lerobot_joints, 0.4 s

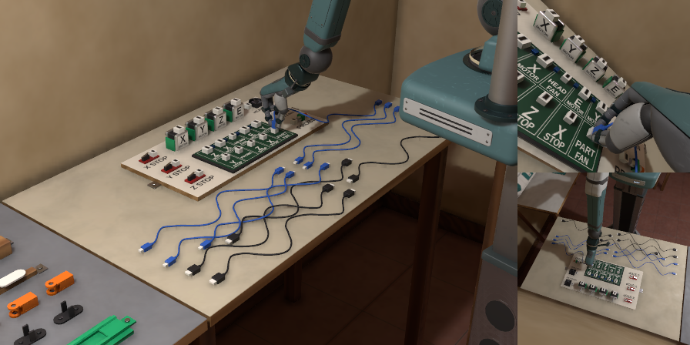R joints -3 65 99 -23 -3, 639 40 48, 4 -3 -100, 100 9 4, 0, tips 13 37 124, 16 56 125, 6 45 63. Torso joints 836. Base. Camera -654 1175 867, 67 -56 -49, -65 -76 -1
{"j1.pos": -2.6, "j2.pos": 64.9, "j3.pos": 98.5, "j4.pos": -22.7, "j5.pos": -3.1, "grip.pos": 0, "thumb_x.pos": 13.0, "thumb_y.pos": 36.7, "thumb_z.pos": 123.7, "index_x.pos": 16.4, "index_y.pos": 56.3, "index_z.pos": 125.2, "middle_x.pos": 6.4, "middle_y.pos": 45.0, "middle_z.pos": 62.9, "t1.pos": 836.4, "forward.pos": 0.0, "left.pos": 0.0, "turn_left.pos": 0.0}

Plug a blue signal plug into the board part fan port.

{"j1.pos": -2.6, "j2.pos": 65.5, "j3.pos": 98.1, "j4.pos": -22.7, "j5.pos": -4.6, "grip.pos": 0, "thumb_x.pos": 18.8, "thumb_y.pos": 66.8, "thumb_z.pos": 109.6, "index_x.pos": 22.4, "index_y.pos": 26.4, "index_z.pos": 109.2, "middle_x.pos": 6.4, "middle_y.pos": 45.0, "middle_z.pos": 64.9, "t1.pos": 835.7, "forward.pos": 0.0, "left.pos": 0.0, "turn_left.pos": 0.0}
